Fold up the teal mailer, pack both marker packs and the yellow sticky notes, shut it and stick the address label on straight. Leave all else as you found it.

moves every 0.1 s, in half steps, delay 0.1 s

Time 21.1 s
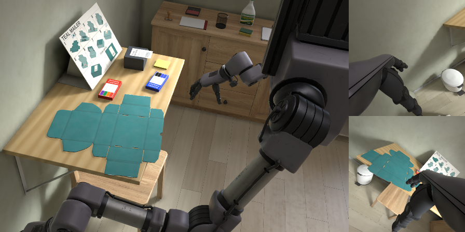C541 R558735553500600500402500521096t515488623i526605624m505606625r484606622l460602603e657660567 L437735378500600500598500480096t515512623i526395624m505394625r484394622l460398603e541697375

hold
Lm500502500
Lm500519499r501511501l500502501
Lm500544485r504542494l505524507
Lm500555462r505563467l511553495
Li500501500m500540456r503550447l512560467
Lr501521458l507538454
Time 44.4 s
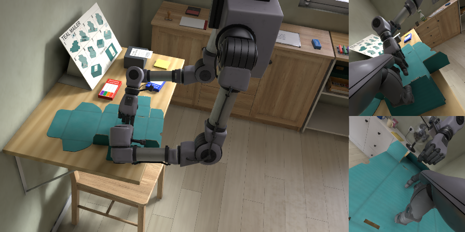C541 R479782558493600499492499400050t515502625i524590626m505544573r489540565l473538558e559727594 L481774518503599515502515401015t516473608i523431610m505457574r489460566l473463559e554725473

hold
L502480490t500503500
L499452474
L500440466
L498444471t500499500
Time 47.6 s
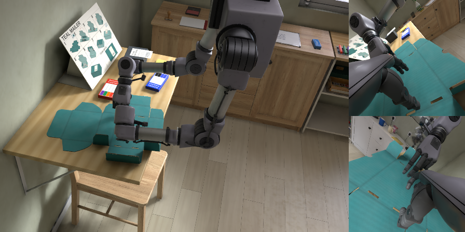C541 R471779571498600494496494400030t515515610i524576610m505544574r489540566l473537559e547725607 L479776539495600503499503400083t515503625i525405626m505405626r489460566l473463559e554727495

R464512551493504495500t501512497i499489496m500500498r500500498l500501498 L500528511t500490501i500505500m500506499r500500498l500499499
R464512551492506497500t500503499i500497499m500499500r500500501l500501500 L498524499499500502500t500499500i500499500m500501500r500500501l500500501
R464512551492506497500t501504498i500495498m500500499r500500501 L500522500i500499500m500498500r500500501l500500501
R466512552494508498500t501510497i499491497m500500498r500500498l500500499 L502518501r500500501
R468510548494510498500t500498501i500501501m500500501r500500501l500499501 Lt499503499i500496499
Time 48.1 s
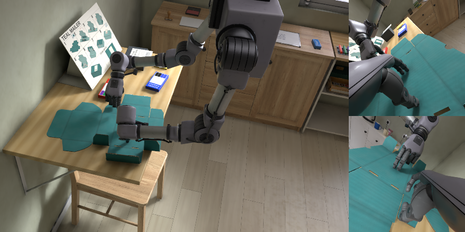C541 R462782585502599487492487401016t516525608i523568608m505543574r489540566l473538559e535719616 L479782543493600501498501400076t515499625i525409626m505407625r489460566l473463560e554727499

R480506531t500500501i500499501m500500501r500500499l500499500 Lt499503499i500495499
R494502511499502502500t499494502i500507503r500500501l500500501 Lt499504499i501494499
hold
Rr500500501 Li501493500
R502502501
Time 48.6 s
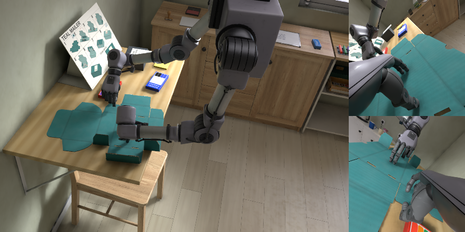C541 R457783591501599484487484402016t516525608i523568609m505543574r489540565l473538559e530716620 L479782544493600501498501400078t516500624i525409625m505406625r489460566l473463560e554727499

R503512499t500499500 Lt499504500i501492499
R503522497 Lt500500501
R501516492
R500506487
R501502485 Lt499498500i500499500
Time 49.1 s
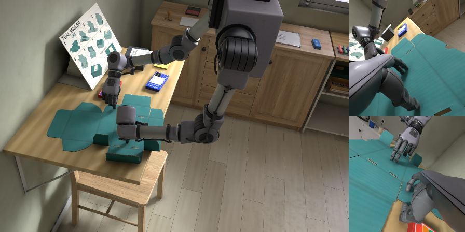C541 R457786591501599484487484402018t516524608i523569610m505543574r489540566l473538559e529715619 L479783544493600501498501400085t515504624i525402625m505406625r489460566l473463560e554727499

R501500485 Lt500496501i500504501m500500501l500500499
R502498490 Lt500491501i499507501m500502501r500500498l500500498
R502492494 Lt500486502i499509502m500504501r500500497l500500497
R504482495t500503499 Lt500485501r500500497
R503474492 Lr500500497l500500498
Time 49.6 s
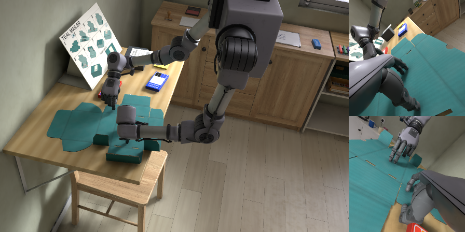C541 R457785589501599484487484402020t515522610i523569610m505543574r489540566l473538559e530716618 L479783544492600501498501400084t515504624i525402625m505408625r489460564l473463558e554727499

R503468486t501504498 Lt501485501i499509501m500505500r500500497l500500498
R501464481501500498500 Lt501487501r500500497l500500498
R501464475 Lt501489501m500503500r500500497l500500498
R500466470t501505498 Lt501492501i499507501m500499500r500499497l500499498
R502472465t501505499 Lt501494501i500506501m500498501l500499498
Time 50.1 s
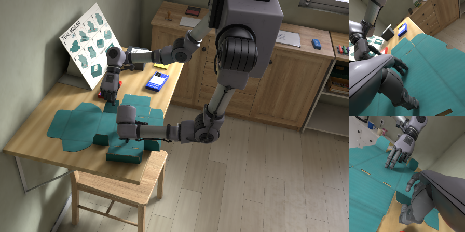C541 R457776586501599485487485402020t515522608i523569610m505543574r489540566l473538559e532718617 L479782544493600501498501400079t514501625i525403625m505411625r489460560l473463555e554727499

R502476460t501505499 Lt501496500i500505500m500497500r500498499
R501482456 Lt501497500r500499501l500499500
R501490451t501503500 Li500504500m500496500r500500502l500500502
R500498449t501501501 Lr500501503
R500508449 Lt500498501r500501503l500501503
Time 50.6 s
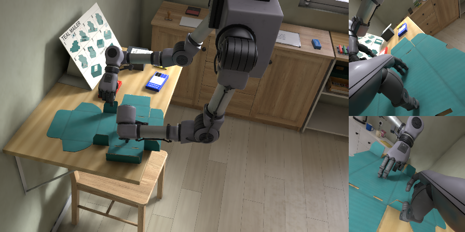C541 R456770575502599485487485402015t516527606i523569610m505543574r489540566l473538559e533719611 L479783544492600500498500400080t515501624i525403625m505410625r488458559l473461554e554727499

R502520454t500498502 Lm500496501r500501503
R502530460t499497503 Li500504501l500500502
R501536468t499496503 Lr500500502
R499536474t499497502 Ll500500501
R501536479 Lt500499500
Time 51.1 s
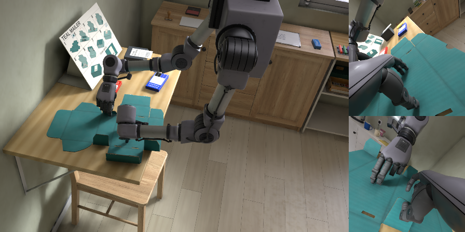C541 R456775564502599485487485402016t516525609i523569610m505543574r489540566l473538559e531719604 L479782544492600500498500400079t515501625i525403625m505409625r489460563l473462557e554727499

R501534479t500498500 Lr500500501
R501528485 Ll500500501
R502524490
R502514494
R501502498
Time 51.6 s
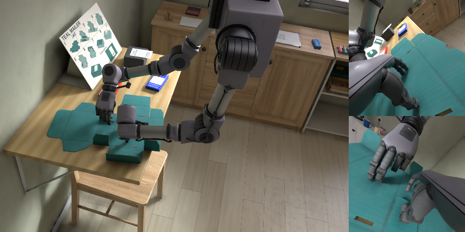C541 R456784559502599485487485402019t516523609i523569610m505543574r489540566l473538559e529717601 L479782544492600500498500400080t515501625i525403625m505410625r489459564l473462558e554727499

R502484505t499500500
R503462514
R502446524
R502440530t500501500
R503444533
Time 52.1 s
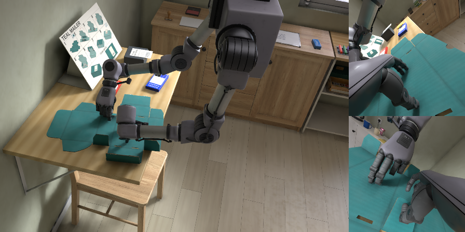C541 R456776562501599485487485402019t515523609i523569610m505543574r489540566l473538559e531719603 L479782544492600500498500400080t514501625i525403625m505409625r489459564l473462558e554727499

R509454533
R541486534
R576518536498502499500
R595532537498504499500
R591532535
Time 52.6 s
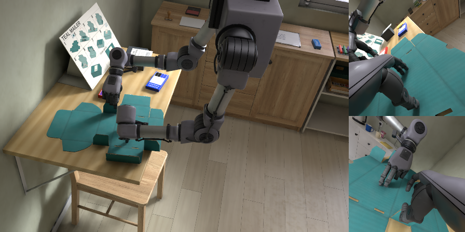C541 R464769572501599484486485402018t515524609i523569610m505543574r489540566l473538559e542723610 L479782544492600500498500400080t515501625i525403625m505409625r489459564l473462558e554727499

R593532538
R591532537
R593532538
R589532537
R591532535501496498500
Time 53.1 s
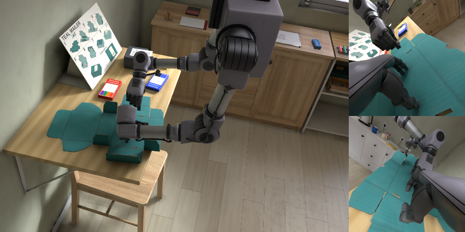C541 R489777582501599484485484402018t515524609i523569610m505543574r489540566l473538559e567726619 L479782544492600500499500400080t515501625i525403625m505409625r489459564l473462558e554727499

R586530533
R554518522
R519506507
hold
hold
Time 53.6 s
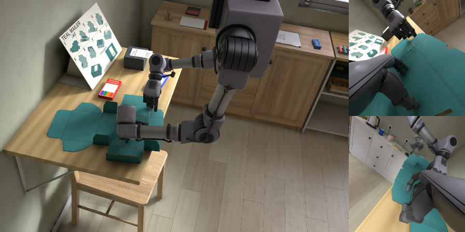C541 R506783588501599484487484402018t515524609i523569610m505543574r489540566l473538559e581724625 L479782544492600501499500400080t514501625i525403625m505409625r489459564l473462558e554727499

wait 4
R503502499
hold
hold
hold
R500512500500498500500
R500522500
R499516496
